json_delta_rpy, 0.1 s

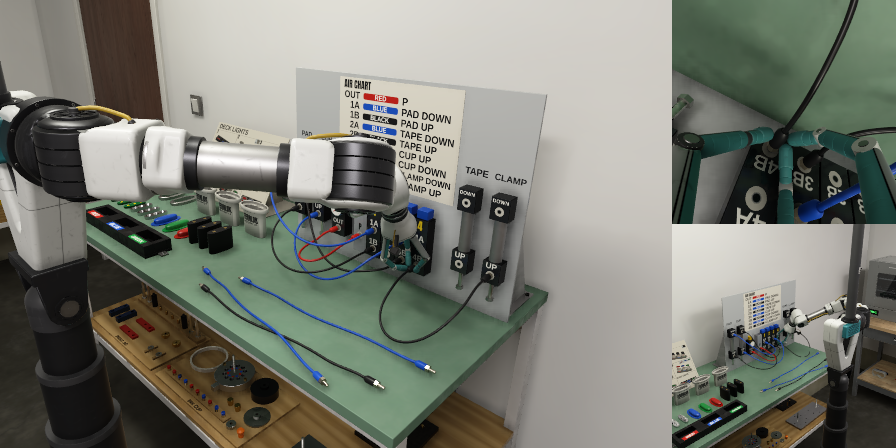R 723 -293 86, 49 10 -87, -5 100 8, 12, tips 0 -20 199, 9 6 197, -5 5 198. Base. Camera -223 -933 668, 67 63 -38, 69 -72 1

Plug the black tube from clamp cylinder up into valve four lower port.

{"arm": {"position": {"x": -3.1, "y": 0.3, "z": -1.0}, "rotation": {"roll": 0.2, "pitch": 2.2, "yaw": 0.0}, "grip": 0.14, "thumb": {"thumb_x": 0.0, "thumb_y": -3.4, "thumb_z": 0.0}, "index": {"index_x": 6.2, "index_y": 3.1, "index_z": 0.6}, "middle": {"middle_x": -8.6, "middle_y": 3.5, "middle_z": 0.9}}}
